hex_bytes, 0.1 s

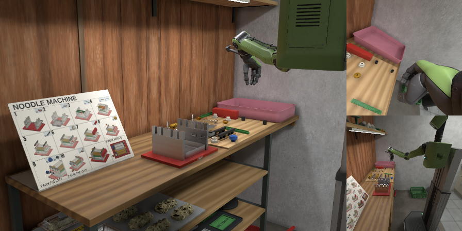R 382 206 1679, -3 100 -6, 76 6 64, 26, tips 15 26 125, 24 67 126, 6 67 125, -10 40 66. Base. Camera 469, 0 22 98, 100 0 0

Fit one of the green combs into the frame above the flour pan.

7FC8047FC800800800B9A800800800800800800800800800800800800800800857
